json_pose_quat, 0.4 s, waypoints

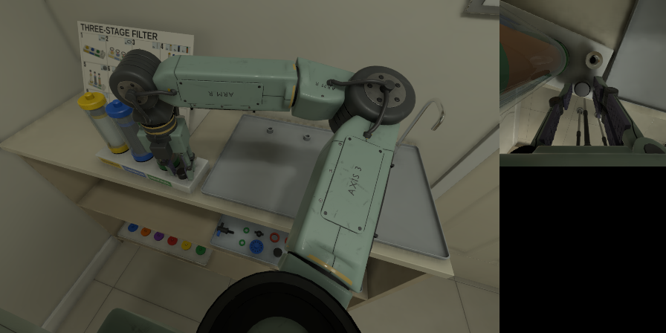R 508 296 917, 8 2 -100, 29 -96 0, 36. Base. Head 18 49. Camera 231 24 1328, 62 20 -75, 31 -95 0
{"arm": {"position": [0.508, 0.296, 0.917], "rotation": [0.005, -0.988, -0.148, -0.044], "gripper": 0.036}, "base": [0.000, 0.000, 0.000], "head": [0.313, 0.855]}

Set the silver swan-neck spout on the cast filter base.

{"arm": {"position": [0.523, 0.264, 0.987], "rotation": [0.006, -0.989, -0.139, -0.045], "gripper": 0.030}, "head": [0.312, 0.854]}
